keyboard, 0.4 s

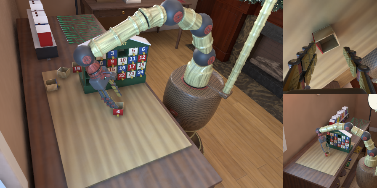R -53 676 732, 45 89 12, 27 -26 93, 59. Camera 778, 7 65 76, 99 -11 0

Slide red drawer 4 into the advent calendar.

> d4 r6 s12 i17 e25 j18
